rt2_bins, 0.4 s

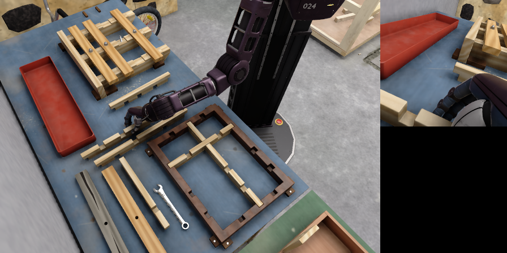R 262 -604 30, 23 -38 -89, -85 -52 0, 16, tips 13 23 105, 20 52 105, 5 52 106, -8 33 55, -17 33 50. Base. Camera 827 -447 875, -55 5 -84, 9 100 1

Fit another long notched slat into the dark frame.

0 128 128 137 128 128 128 255 129 140 125 128 126 127 128 122 126 128 128 127 128 128 127 128 128 128
